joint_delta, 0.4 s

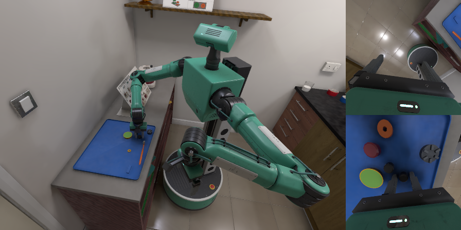R joints 65 33 -93 110 -116 82 9, 468 -97 21, -1 0 -100, -94 34 1, 36. L joints 6 88 10 127 98 -104 38, 390 449 313, 0 0 -100, 0 -100 0, 110. Torso joints 660. Base. Camera 598 732 900, -32 -71 -63, -93 36 7

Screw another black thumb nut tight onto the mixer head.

R500499500500501501500464 B500500500
